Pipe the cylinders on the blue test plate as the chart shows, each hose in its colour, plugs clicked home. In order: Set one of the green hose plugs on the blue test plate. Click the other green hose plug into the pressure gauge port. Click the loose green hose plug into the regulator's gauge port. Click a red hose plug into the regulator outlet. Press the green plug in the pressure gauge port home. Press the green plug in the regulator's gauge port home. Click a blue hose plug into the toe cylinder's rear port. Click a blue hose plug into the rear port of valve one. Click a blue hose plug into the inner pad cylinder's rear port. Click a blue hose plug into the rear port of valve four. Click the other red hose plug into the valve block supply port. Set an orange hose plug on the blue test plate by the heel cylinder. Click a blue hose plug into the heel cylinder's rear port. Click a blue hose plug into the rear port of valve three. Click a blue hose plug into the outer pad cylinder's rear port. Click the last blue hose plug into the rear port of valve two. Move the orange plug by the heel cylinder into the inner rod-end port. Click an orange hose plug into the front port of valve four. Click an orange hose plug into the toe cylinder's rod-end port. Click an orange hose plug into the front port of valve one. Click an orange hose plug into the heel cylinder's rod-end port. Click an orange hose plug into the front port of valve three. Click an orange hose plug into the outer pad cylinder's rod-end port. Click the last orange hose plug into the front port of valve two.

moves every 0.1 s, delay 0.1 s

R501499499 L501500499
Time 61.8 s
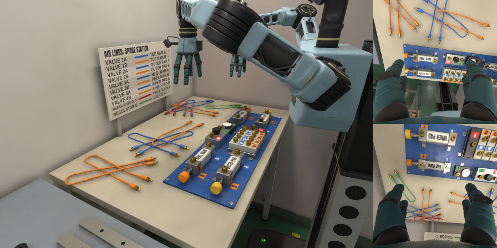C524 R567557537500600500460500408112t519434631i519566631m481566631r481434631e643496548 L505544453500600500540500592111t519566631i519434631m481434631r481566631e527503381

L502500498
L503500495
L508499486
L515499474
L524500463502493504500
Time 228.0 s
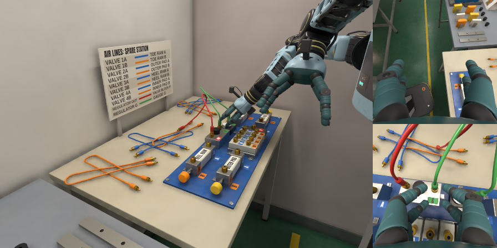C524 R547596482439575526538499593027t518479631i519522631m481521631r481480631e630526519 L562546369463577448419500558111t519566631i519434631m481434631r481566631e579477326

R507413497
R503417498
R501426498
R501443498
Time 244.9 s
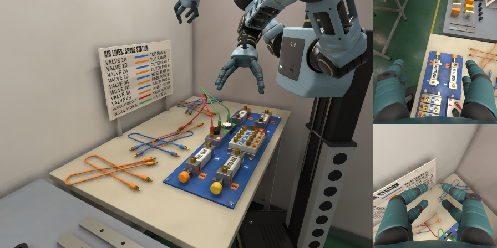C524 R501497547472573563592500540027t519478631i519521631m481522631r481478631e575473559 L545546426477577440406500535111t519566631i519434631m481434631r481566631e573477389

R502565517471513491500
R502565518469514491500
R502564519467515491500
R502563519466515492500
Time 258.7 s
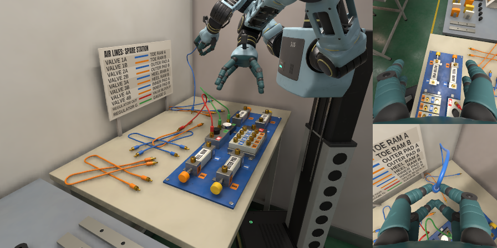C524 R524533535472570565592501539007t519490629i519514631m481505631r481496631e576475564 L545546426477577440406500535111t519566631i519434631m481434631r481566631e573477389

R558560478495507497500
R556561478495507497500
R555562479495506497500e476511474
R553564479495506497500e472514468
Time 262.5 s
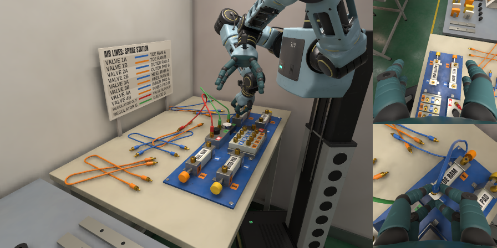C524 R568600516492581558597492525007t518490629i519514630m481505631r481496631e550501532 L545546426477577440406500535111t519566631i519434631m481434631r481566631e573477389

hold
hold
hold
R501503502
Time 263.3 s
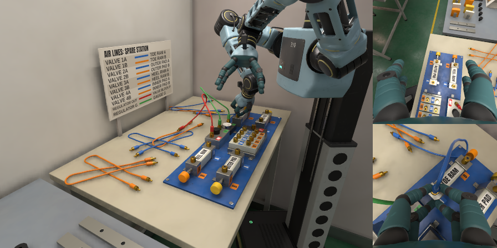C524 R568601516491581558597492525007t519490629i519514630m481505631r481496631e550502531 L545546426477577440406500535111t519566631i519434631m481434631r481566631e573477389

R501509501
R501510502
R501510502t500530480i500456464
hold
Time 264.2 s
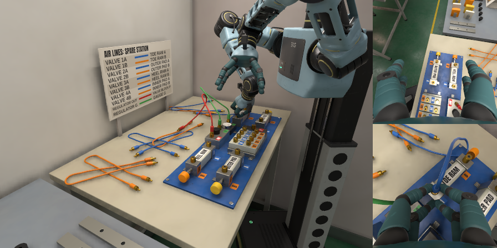C524 R568603516491581559597492525007t519491629i519514630m481505631r481496631e549503530 L545546426477577440406500535111t519566631i519434631m481434631r481566631e573477389

hold
Rt499523487i500463476m500463471r500536471
Rt500508496i500486494m500486492r500514492
R501500501t500499500i500501500m500501500r500499500
Rt500497500i500503500m500503500r500497500
Rt500496500i500505500m500505500r500495500
Rt500488501i500510500m500514499r500485499
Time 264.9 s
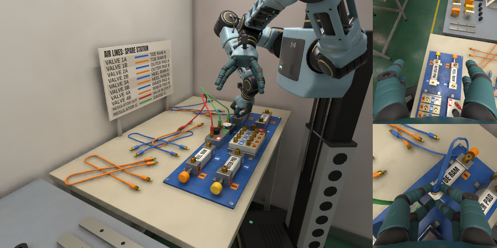C524 R568603516492581558597492525012t519488629i519516631m481507632r481494632e549503531 L545546426477577440406500535111t519566631i519434631m481434631r481566631e573477389

Rt500487501
Rt500494501i500503500
Ri500498500
hold
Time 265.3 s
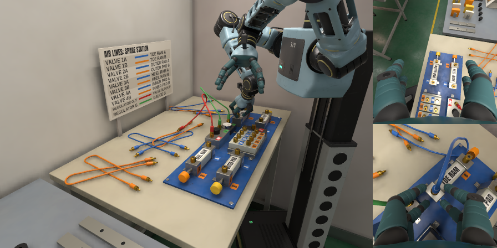C524 R568603516492581558597492525032t519477630i519525631m481519631r481481631e549503531 L545546426477577440406500535111t519566631i519434631m481434631r481566631e573477389

hold
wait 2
R501498499
R502495497
R502483492
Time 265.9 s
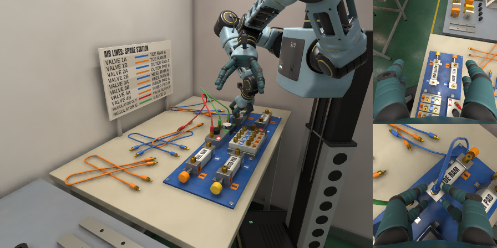C524 R568603516492581558597492525027t519479631i519521631m481521631r481479631e549503531 L545546426477577440406500535111t519566631i519434631m481434631r481566631e573477389

R503468487
R503445485497500500500
R503427487494500499500
R503414492490500499500
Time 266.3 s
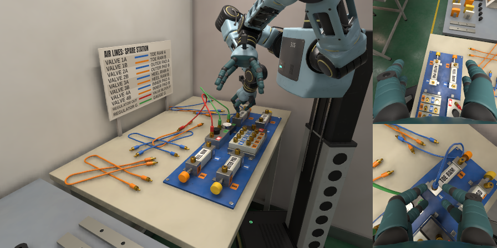C524 R569591511491582556597493525026t519479631i519521631m481521631r481479631e551498533 L545546426477577440406500535111t519566631i519434631m481434631r481566631e573477389

R502409497487500499500
R502407501484501499500
R501408503483501499500
R501413503484501499500
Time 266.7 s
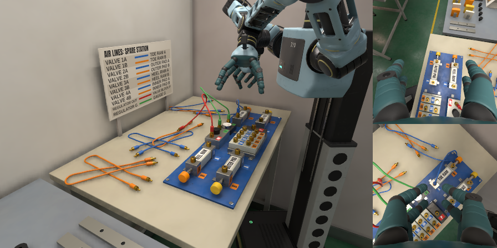C524 R569561509492590542597496526026t519479631i519521631m481521631r481479631e562484553 L545546426477577440406500535111t519566631i519434631m481434631r481566631e573477389

R501423502487501499500e535491541
R502440501491501499500
R502458500495501500500
R501477500498500500500
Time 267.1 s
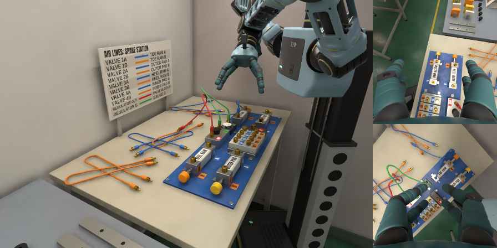C524 R569537510493596528597500525026t519479631i519521631m481521631r481479631e575480570 L545546426477577440406500535111t519566631i519434631m481434631r481566631e573477389

R501489500
hold
hold
hold
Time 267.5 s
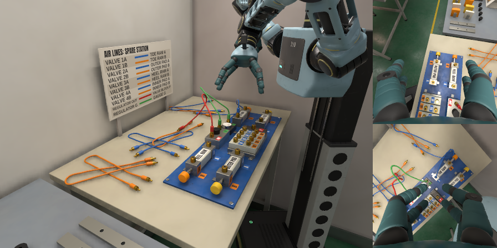C524 R569533510493596527597500525026t519479631i519521631m481521631r481479631e577480571 L545546426477577440406500535111t519566631i519434631m481434631r481566631e572477389

hold
B499506500
B497515500
B495526500
B493536500
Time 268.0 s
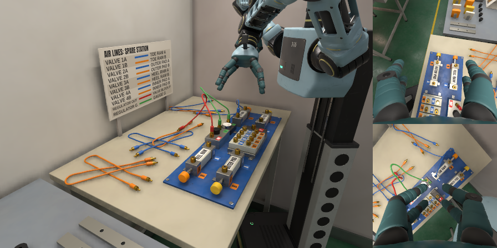C524 R569533507493596526597500525026t519479631i519521631m481521631r481479631e577480568 L545546423477576439406500535111t519566631i519434631m481434631r481566631e573477386

B491546500
B490553501
B489557501
B488560500
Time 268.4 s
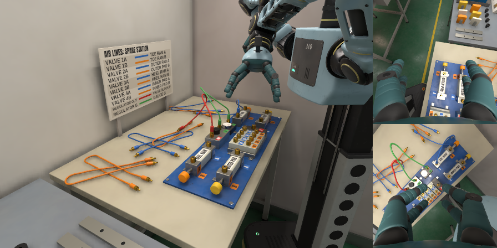C524 R573533485493596527597500525026t519479631i519521631m481521631r481479631e581479549 L549546401477577440406500535111t519566631i519434631m481434631r481566631e577477367

B488562500
B489561500
B489558501
B490554501
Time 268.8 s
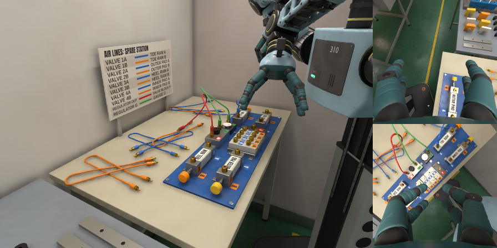C524 R578533459493596527597500525026t519479631i519521631m481521631r481479631e585480524 L554546375477577440406500535111t519566631i519434631m481434631r481566631e581477342

B491547500
B492539500
B494529500
B497518500
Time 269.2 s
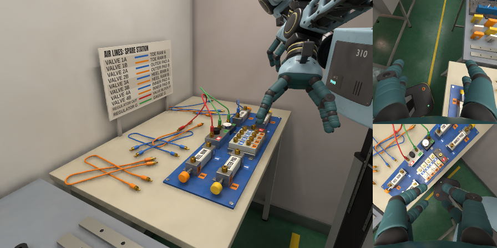C524 R582533439493596527597500525026t519479631i519521631m481521631r481479631e589480503 L558546355477577440406500535111t519566631i519434631m481434631r481566631e585477321

B499507500
hold
hold
hold
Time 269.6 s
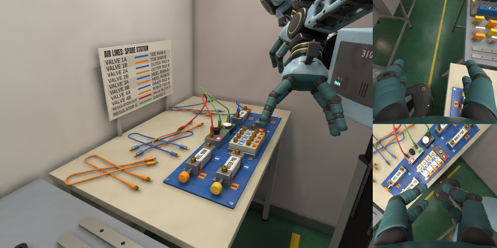C524 R582533437493596527597500525026t519479631i519521631m481521631r481479631e590480499 L558546353478577440406500535111t519566631i519434631m481434631r481566631e586477317

R502499497500500500500
R502499497
hold
hold
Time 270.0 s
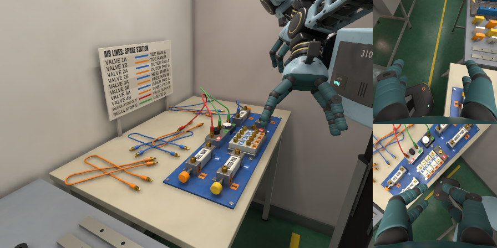C524 R582533437493596527597500525026t519479631i519521631m481521631r481479631e590480498 L559546353477577440406500535111t519566631i519434631m481434631r481566631e586477316

hold
hold
hold
hold
hold
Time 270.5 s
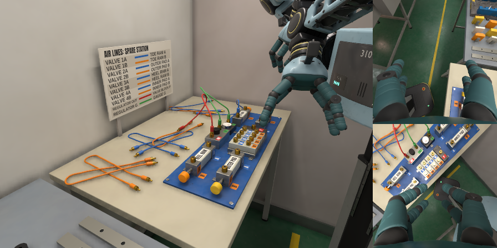C524 R582533437493596527597500525026t519479631i519521631m481521631r481479631e590480498 L558546353477577440406500535111t519566631i519434631m481434631r481566631e586477316

R501504500e500505500 L501504500e500505500
R501512500e500513500 L501512500e500513500
R501522500e499522500 L501522500e499522500
R501530500e498527500 L501530500e498527501
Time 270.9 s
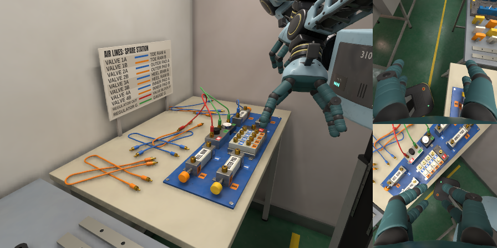C524 R582535437493596527597500525026t519479631i519521631m481521631r481479631e590481498 L558548353477577440406500535111t519566631i519434631m481434631r481566631e586478316

R501533500e498529500 L501533500e497529501
R501531500e499529500 L501531500e498529501
R501528500e499529500 L501528500e499529500
R502523500e501527500 L502523500e502527499
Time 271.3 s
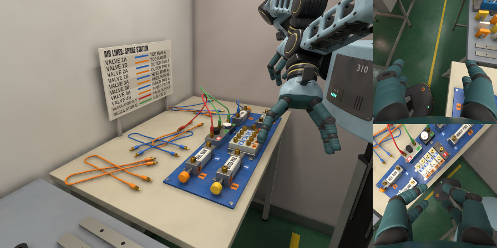C524 R582545437493596527597500525026t519479631i519521631m481521631r481479631e590490498 L558558353478577440406500535111t519566631i519434631m481434631r481566631e585487317

R502515500e501521500 L502515500e503521499
hold
hold
hold
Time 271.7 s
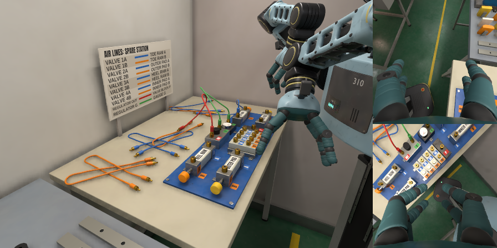C524 R582551437493596527597500525026t519479631i519521631m481521631r481479631e590497498 L558564353477577440406500535111t519566631i519434631m481434631r481566631e586494316

hold
R498500506500501501500
R494500513500503502500
R487500528499507504500
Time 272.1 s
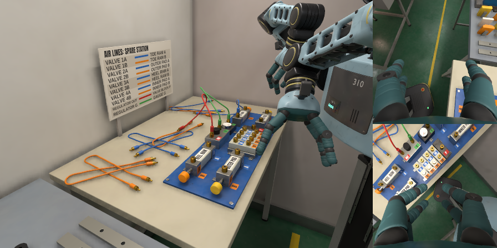C524 R582551438493596527597500525026t519479631i519521631m481521631r481479631e590498499 L558564353477577440406500535111t519566631i519434631m481434631r481566631e586494316

R480500542499511506500
R472500557498515509500
R467500567498518512500
R465499572498521514500
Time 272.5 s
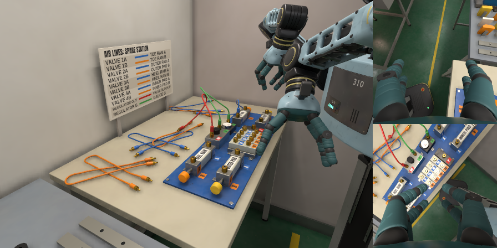C524 R574551452490596525599508512026t519479631i519521631m481521631r481479631e595505510 L559564353477577440406500535111t519566631i519434631m481434631r481566631e586494316

R464499573497524515500e539543539
R464499573497525516500
R464498572496526517500
R465498573495527517500
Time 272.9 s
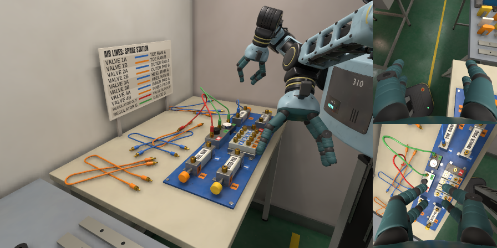C524 R562551476481595524596523486026t519479631i519521631m481521631r481479631e607519524 L559564353477577440406500535111t519566631i519434631m481434631r481566631e586494316

R465498573494528517500
R465497573493528518500
R466497573492528518500
R466496573492528518500
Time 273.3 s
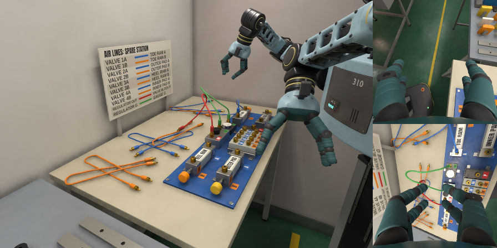C524 R549550500471593523581537455026t519479631i519521631m481521631r481479631e617532529 L559564353477577440406500535111t519566631i519434631m481434631r481566631e586494316

R467496573491528518500
R467496573490528518500
R467496573489527518500
R468497574488527518500
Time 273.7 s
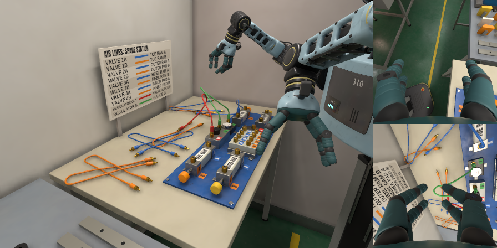C524 R537549524461589523555542428026t519479631i519521631m481521631r481479631e622538531 L559564353477577440406500535111t519566631i519434631m481434631r481566631e586494316

R468499574487526518500
R470507572487526518500
R472518569486525518500
R477535559486524517500
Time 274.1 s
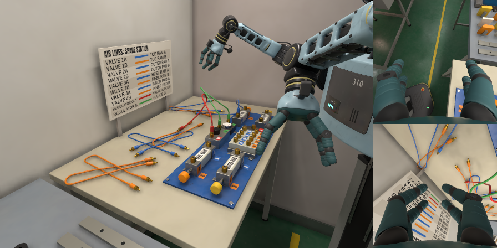C524 R526550548452585521524536410026t519479631i519521631m481521631r481479631e621538530 L559564353477577440406500535111t519566631i519434631m481434631r481566631e586494316

R483551548486523517500
R490564533485522516500
R496573521485521515500e518521501 Le499500502
R500578512485519514500
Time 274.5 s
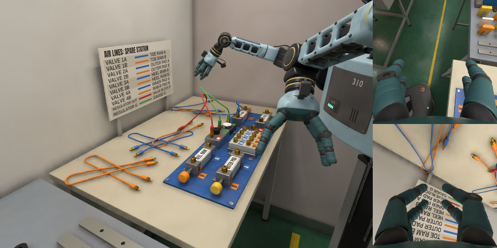C524 R520567563443580521495521402026t519479631i519521631m481521631r481479631e622541531 L558564353477577440406500535111t519566631i519434631m481434631r481566631e586494316

R502579507486517513500
R502575504488514511500
R503567503491510508500
R502551502494506505500
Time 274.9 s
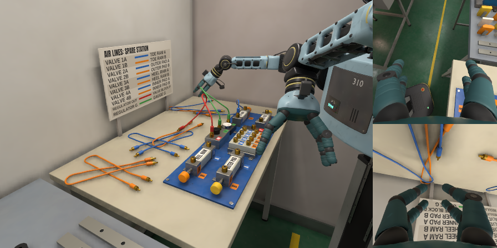C524 R520593566437575520475505403026t519479631i519521631m481521631r481479631e627546531 L559564353477577440406500535111t519566631i519434631m481434631r481566631e586494316

R502535501497503503500
R502519500
hold
hold
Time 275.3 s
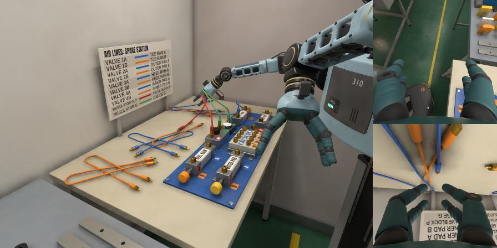C524 R520604567435573520471500404026t519479631i519521631m481521631r481479631e627546531 L558564353477577440406500535111t519566631i519434631m481434631r481566631e586494316

hold
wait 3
R500498498
R500498497
hold
